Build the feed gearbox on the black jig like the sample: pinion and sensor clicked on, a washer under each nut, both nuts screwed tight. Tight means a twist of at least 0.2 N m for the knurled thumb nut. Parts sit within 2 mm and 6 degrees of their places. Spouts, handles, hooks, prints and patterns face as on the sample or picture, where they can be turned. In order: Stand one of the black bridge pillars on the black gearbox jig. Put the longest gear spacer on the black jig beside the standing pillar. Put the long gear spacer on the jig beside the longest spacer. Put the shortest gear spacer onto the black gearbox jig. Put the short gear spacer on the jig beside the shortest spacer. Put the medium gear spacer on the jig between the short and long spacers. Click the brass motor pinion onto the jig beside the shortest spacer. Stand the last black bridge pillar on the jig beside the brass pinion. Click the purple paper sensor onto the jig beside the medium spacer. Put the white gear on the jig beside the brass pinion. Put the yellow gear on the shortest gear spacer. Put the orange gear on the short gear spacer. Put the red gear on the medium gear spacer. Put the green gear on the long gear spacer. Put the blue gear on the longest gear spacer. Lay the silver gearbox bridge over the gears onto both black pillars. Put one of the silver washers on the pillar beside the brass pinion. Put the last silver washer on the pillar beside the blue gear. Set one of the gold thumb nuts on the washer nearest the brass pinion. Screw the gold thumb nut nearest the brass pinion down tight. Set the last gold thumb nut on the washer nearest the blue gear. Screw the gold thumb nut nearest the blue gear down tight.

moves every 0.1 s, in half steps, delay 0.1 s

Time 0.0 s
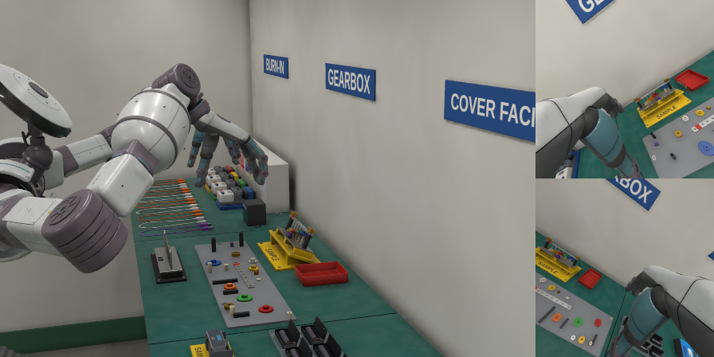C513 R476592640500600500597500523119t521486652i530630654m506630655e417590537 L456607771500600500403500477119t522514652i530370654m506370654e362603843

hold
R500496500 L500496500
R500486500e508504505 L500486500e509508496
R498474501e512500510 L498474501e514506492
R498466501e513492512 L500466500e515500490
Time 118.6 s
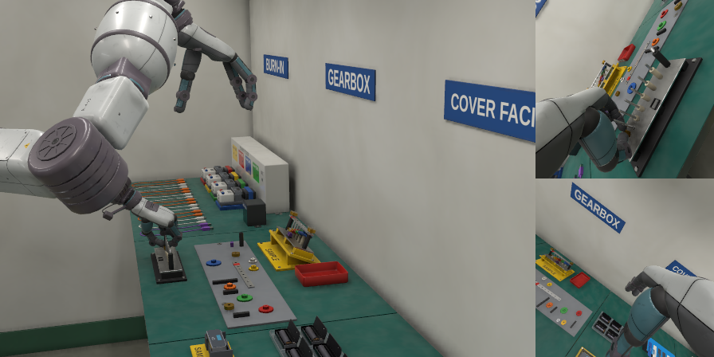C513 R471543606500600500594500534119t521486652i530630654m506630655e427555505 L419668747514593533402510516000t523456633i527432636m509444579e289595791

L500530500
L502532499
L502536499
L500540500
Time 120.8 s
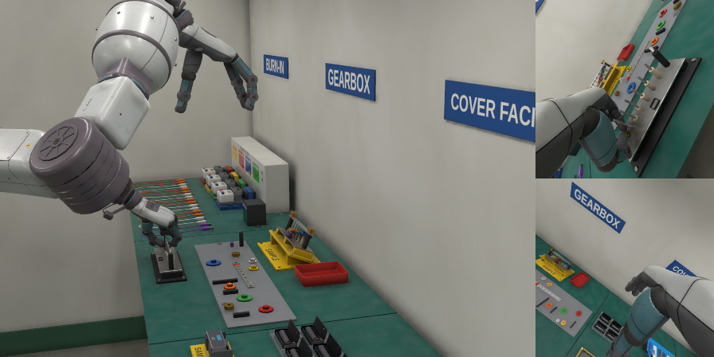C513 R471543606500600500594500534119t521486652i530630654m506630655e427555505 L419668747513593534402508516000t523456634i528433637m509444579e289596791

Lt500501500i500499500
L499492498
L499490498t500501499i500498500
L500482500t500502500i500496500m500501503
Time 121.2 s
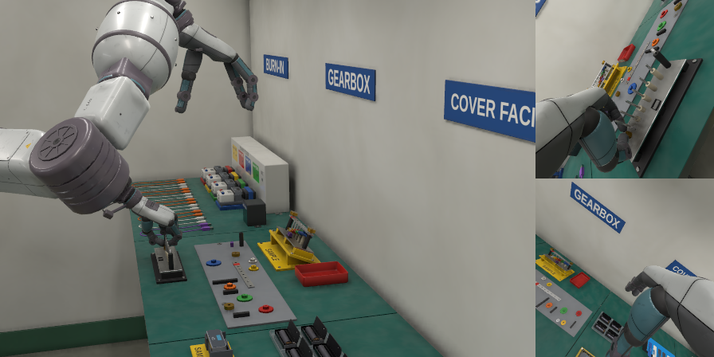C513 R471543606500600500594500534119t521486652i530630654m506630655e427555505 L419667747514593534402509516000t523457634i527432637m509444579e289595791

L500462500t501505499i500492499m500501507
L500444500t501507500i499491499m500502509
L500438500498500501500t501507500i499492499m500500508
L506442504498502501500t501504500m500500506
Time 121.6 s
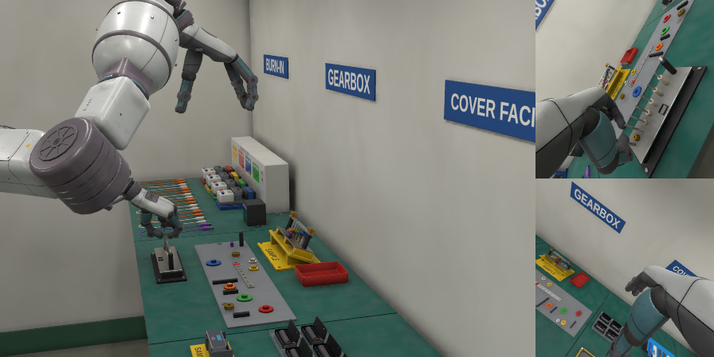C513 R471543606500600500594500534119t521486652i530630654m506630655e427555505 L419659747514593534402509516006t524461633i527425636m509446586e289592792

L528460511494508502500t500501500m500499504
L551482521493512503500t500499500
L574500532488518502500e540502499
L590512538484524504500
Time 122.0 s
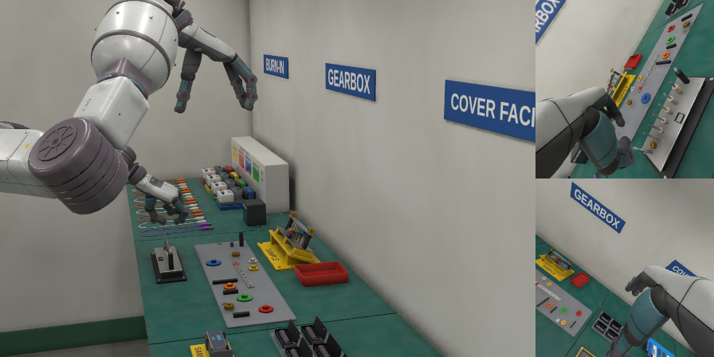C513 R471543606500600500594500534119t521486652i530630654m506630655e427555505 L425650749514594530402508521012t524465634i526420636m509446592e291590792

L597516540482528505500
L597522540481530505500m500500501
L599520541481530507500
L599522541481530507500
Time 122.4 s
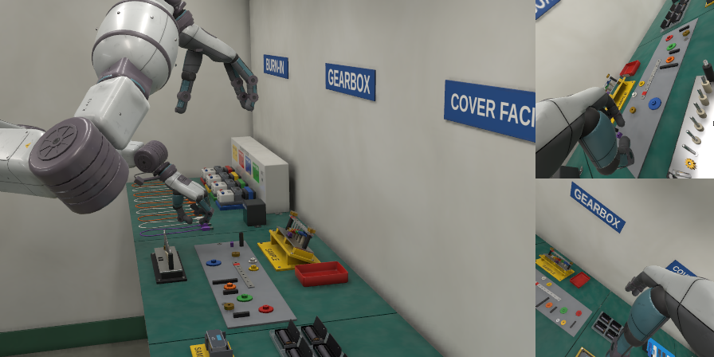C513 R471544606500600500594500534119t521486652i530630654m506630655e426555505 L445653757515598515408508538011t524464634i526420636m509445593e305593791

L599522539483528506500
L593520537486526508500
L581514531488522507500
L568510525491516505500
